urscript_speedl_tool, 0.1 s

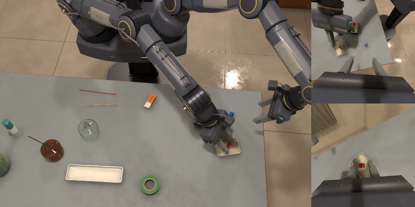R 207 1022 433, 51 79 -33, -55 0 -84, 32. L 310 947 515, -46 87 19, 39 0 92, 58. Camera 1054, -3 86 51, 100 4 0

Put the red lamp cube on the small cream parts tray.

speedl(in_tool([0.011, -0.001, -0.026, 0.00, 0.00, 0.00]), a=5) # right
rq_move(182) # right
speedl(in_tool([0.000, 0.000, 0.000, 0.00, 0.00, 0.00]), a=5) # left
rq_move(121) # left
